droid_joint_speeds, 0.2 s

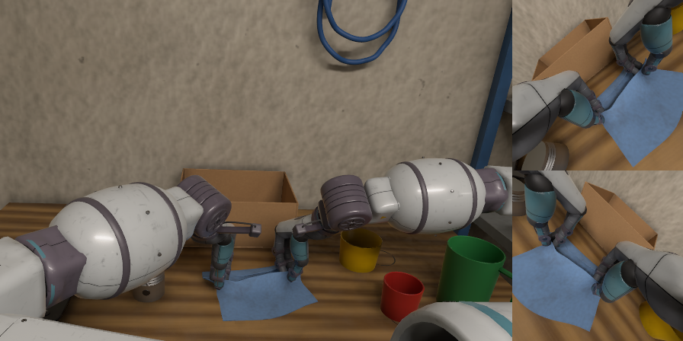R joints 128 12 -95 106 -124 75 -103, 668 236 907, 1 0 -100, 92 40 1, 4, tips 22 49 151, 30 72 153, 6 75 153. L joints -28 96 59 123 71 -54 36, 649 392 908, 0 -1 -100, -98 18 0, 1, tips 22 -46 155, 30 -67 156, 6 -68 156. Torso joints 329. Camera -117 417 1447, 93 -11 -35, -9 -99 7

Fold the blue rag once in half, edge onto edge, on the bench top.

[0.05, 0.00, 0.05, 0.00, 0.07, 0.04, -0.03, 0.98, 0.000, 0.000, 0.000, 0.000, 0.000, 0.000, 0.000, -0.005, 0.000, 0.08, 0.00, 0.03, 0.00, 0.08, -0.08, -0.04, 1.00, 0.000, 0.000, 0.000, 0.001, -0.005, -0.001, -0.001, 0.017, 0.000, 0.000]
